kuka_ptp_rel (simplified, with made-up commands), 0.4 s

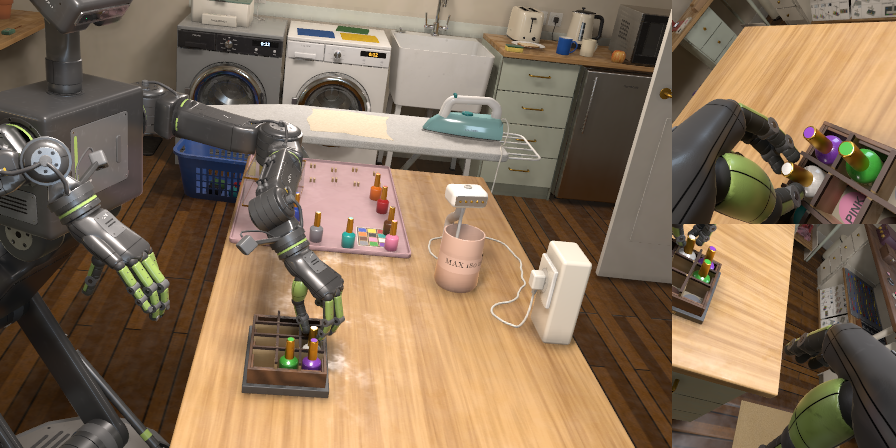R joints 137 86 -116 131 84 -74 39, 387 -313 1057, 0 0 -100, 99 15 0, 96, tips 15 -12 123, 21 106 124, 4 106 125, -13 107 122, -28 104 102. L joints 86 8 -92 78 49 -69 72, 592 -58 928, 7 -3 -100, -99 12 -7, 16, tips 15 -31 124, 24 -64 126, 6 -61 125, -10 -42 59, -22 -40 53. Torso joints 396. Base. Camera 969 -1081 1626, -30 86 -41, 92 38 11

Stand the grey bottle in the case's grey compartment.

L: PTP_REL {A1 0.45, A2 0.17, A3 0.36, A4 0.42, A5 0.40, A6 -0.53, A7 -0.16}
L: GRIP(20.4)
L: SET_index({index_x -1.0, index_y 1.0, index_z -1.1})
L: SET_ring({ring_x 0.0, ring_y 0.2, ring_z 3.7})
L: SET_little({little_x 0.5, little_y 1.2, little_z 2.7})
